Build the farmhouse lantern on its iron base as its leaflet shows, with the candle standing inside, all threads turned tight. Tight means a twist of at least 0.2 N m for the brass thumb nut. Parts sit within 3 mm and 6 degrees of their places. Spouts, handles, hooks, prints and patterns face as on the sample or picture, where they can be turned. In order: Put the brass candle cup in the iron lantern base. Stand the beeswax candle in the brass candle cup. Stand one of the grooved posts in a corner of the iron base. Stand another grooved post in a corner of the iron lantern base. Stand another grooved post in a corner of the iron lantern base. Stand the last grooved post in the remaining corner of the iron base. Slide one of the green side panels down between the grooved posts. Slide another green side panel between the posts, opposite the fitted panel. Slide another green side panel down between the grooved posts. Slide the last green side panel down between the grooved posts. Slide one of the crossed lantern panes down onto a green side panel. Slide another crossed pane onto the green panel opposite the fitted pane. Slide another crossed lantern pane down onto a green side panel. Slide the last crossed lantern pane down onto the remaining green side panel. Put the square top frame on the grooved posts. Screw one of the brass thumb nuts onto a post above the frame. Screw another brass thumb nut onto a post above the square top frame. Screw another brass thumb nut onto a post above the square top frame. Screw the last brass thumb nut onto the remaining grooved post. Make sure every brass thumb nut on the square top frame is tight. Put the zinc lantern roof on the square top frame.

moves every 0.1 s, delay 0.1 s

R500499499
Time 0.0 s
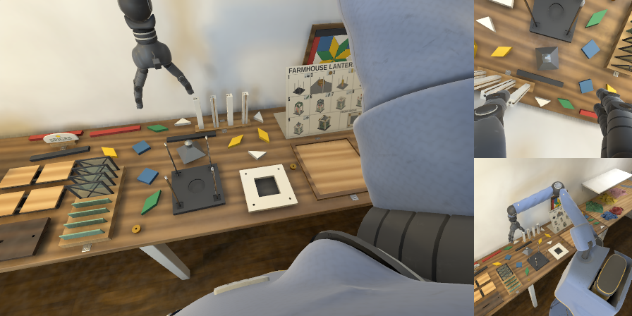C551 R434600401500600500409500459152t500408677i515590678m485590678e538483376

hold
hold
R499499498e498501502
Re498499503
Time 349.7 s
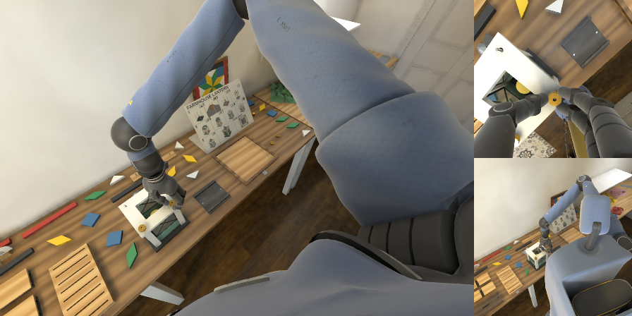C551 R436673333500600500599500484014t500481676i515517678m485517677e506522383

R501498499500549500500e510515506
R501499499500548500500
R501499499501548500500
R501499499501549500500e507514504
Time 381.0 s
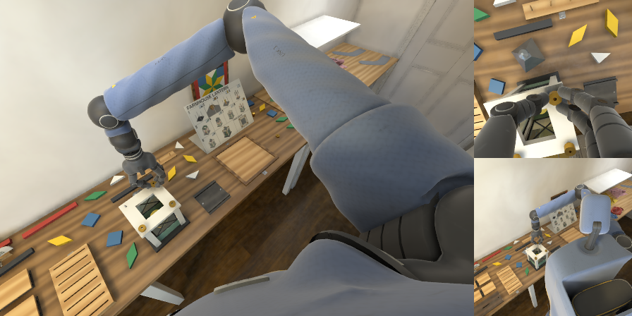C551 R412673355500600500592500540012t500482676i515517677m485516677e505542385

R500499500500548500500
R500499500500548500500
R500499500501548500500i500490496
R501499500501548500500
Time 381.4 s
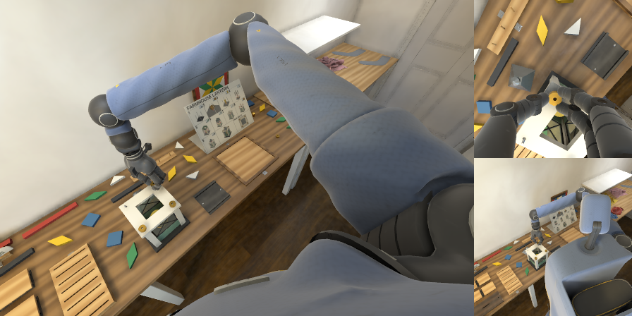C551 R412673355500600500595500468012t500482676i515517677m485516677e508550387

R501499500500548500500e503513501
R501499500500548500500
R501499499500548500500
R502499499500548500500
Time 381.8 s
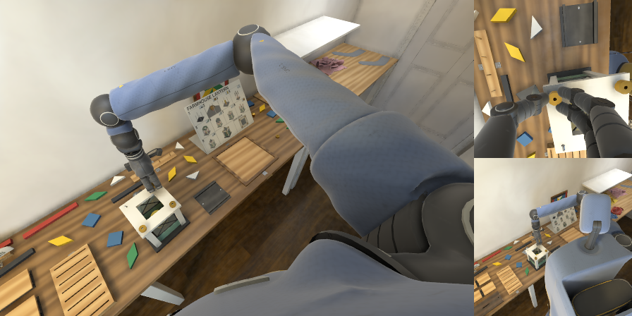C551 R412674356500600500557500418012t500482676i515517677m485516677e510557387

R502499499500547499500
R502499498500547499500e502512500
R502499498501548500500
R502499498501546500500e500501500
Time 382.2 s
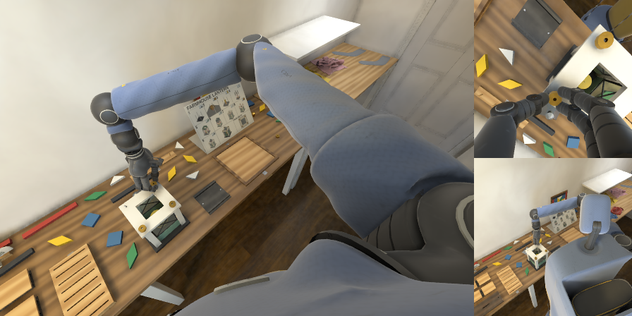C551 R413672356500600500479500402012t500482676i515517677m485516677e512562387

R502499498500544500500e498493500
R502499497500543500500
R502499497500542500500e502509500
R501499497500542500500e501505500
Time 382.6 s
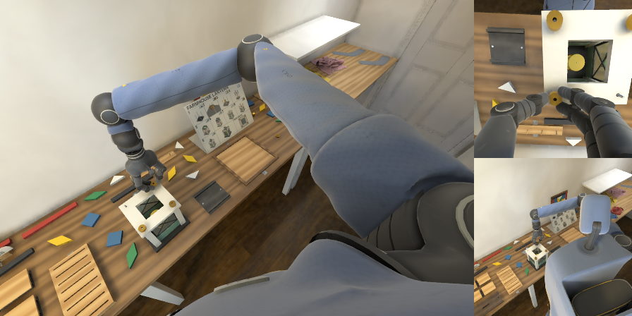C551 R413673356500600500422500437012t500483676i515518677m485516677e513563388

R501499496500542500500e497491500
R501499496500542500500e498494500
R500499496500542500500e502506500
R500499496500542500500e503509500
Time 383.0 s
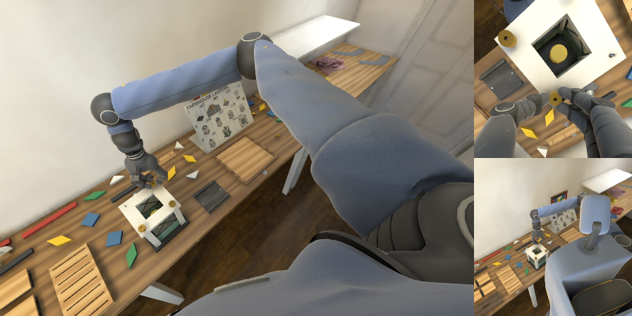C551 R414672355500600500400500496012t500483676i515518677m485517677e512561388

R500499496500542500500e498493500
R499499496500543500500e498493500
R499499496500546500500e499507499
R499499497500543500500e500512499
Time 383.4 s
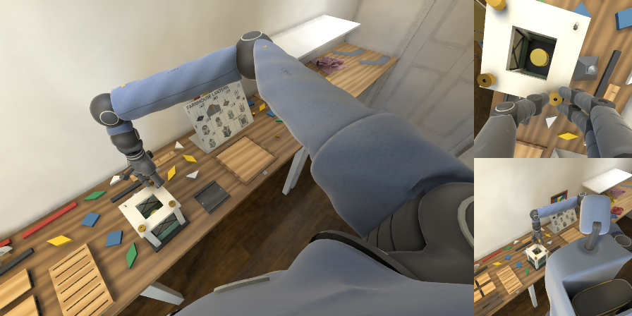C551 R413672355500600500419500558012t500483676i515518677m485517677e512561388

R499499498500525500500
R500499498500508500500
R500499498
hold
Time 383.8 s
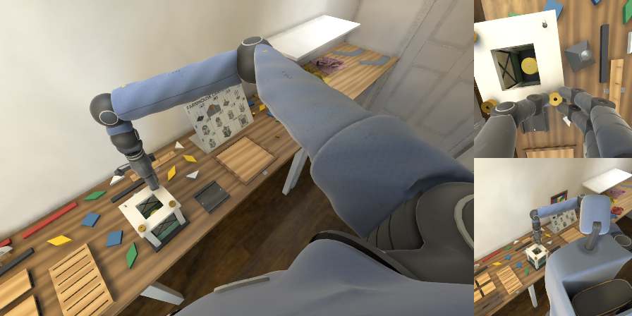C551 R413672354500600500442500581012t500483676i515518677m485517677e512564387

Rt500508497i500492498m500493498
R499500499500498500500t500502499i500498499m500498499e498494500
R499500500500493500500t500499500i500501500m500501500e496487500
R500500500500482500500t500498500i500502500m500503500
R500501500500471500500t500497500i500504500m500504500
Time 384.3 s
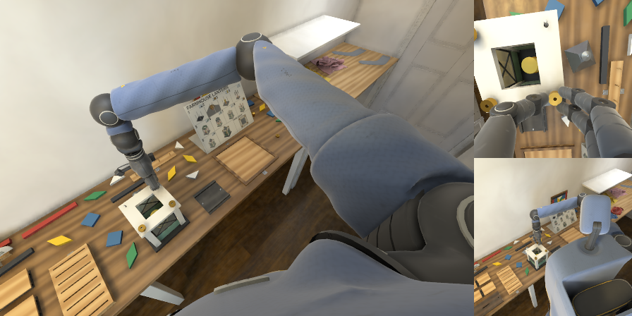C551 R413672355500600500438500578014t500481676i515519677m485517677e511561388

R500500500500461500500t500495500i500504500m500505500
R500499500500455500500t500494499i500505500m500505500
R500498500500454500500t500496500m500503501e495485500
R499498499500453500500i500500501
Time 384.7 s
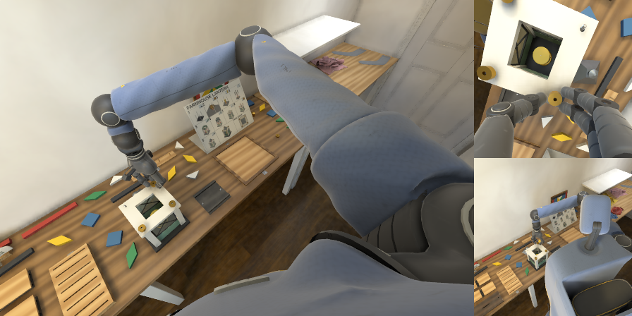C551 R413673355500600500406500534025t500476676i515524677m485522677e511557388

R499498499500453500500
R499499499500453499500
R499499500500453499500i500499500e495484499
R499499500500452500500
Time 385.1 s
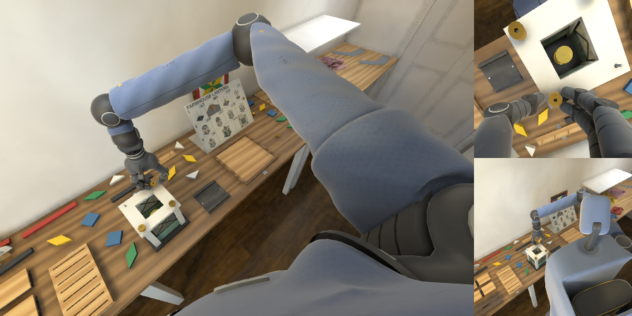C551 R413672355500600500407500464027t500474676i515524678m485524678e509550387

R499498500500451500500e495483498
R499499499500451500500
R499499499500451500500e492484496
R499499498500451500500
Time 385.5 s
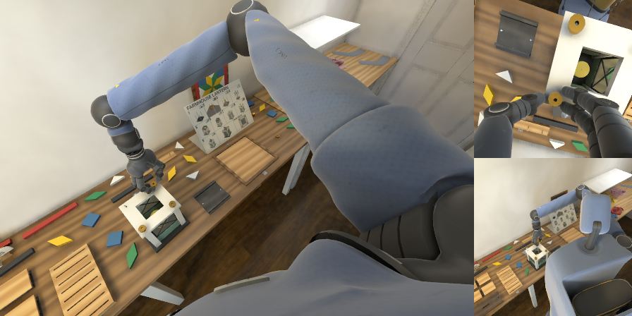C551 R413674356500600500456500410027t500474676i515524678m485524678e507543386

R498498499500451500500m500501500e492481495
R498498499500451500500
R499499498500451500500
R499499498500451500500e490484494
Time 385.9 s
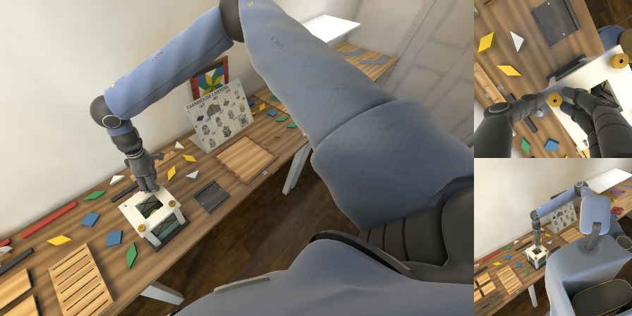C551 R413672356500600500529500404027t500474676i515524678m485524678e503533384

R499499498500451500500
R499498498500451500500
R499499497500451499500e487483491
R499498498500451500500
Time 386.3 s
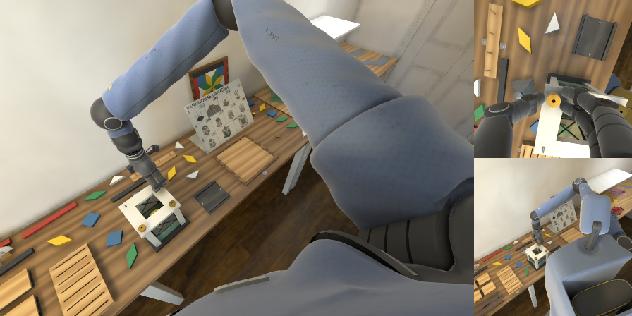C551 R412673356500600500587500450027t500474676i515524678m485524678e499526381

R499498498500451500500e488481490
R499498498500450500500
R499499498500450500500
R500499498500449500500e487482488
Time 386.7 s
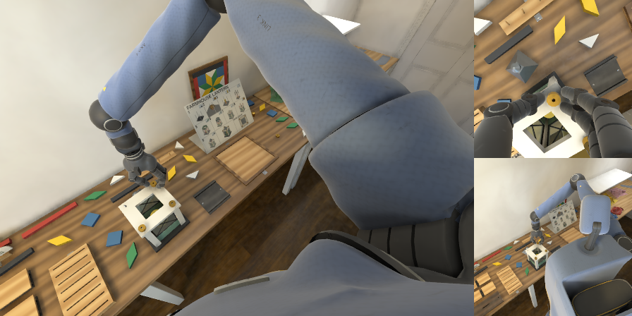C551 R412673355500600500597500523027t500474676i515524678m485524678e493516376

R501498498500449500500
R501498498500449500500
R500499498499448500500e484482485
R500499498499448499500
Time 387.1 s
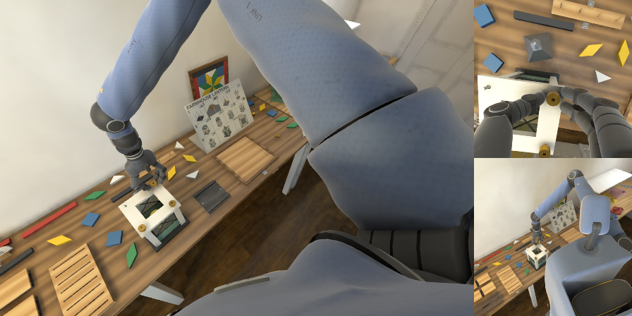C551 R413673355500600501553500585027t500474676i515524678m485524678e488507371

R500499499500449500500
R500501499500449500500
R501501499500459500500
R500500499500479500500
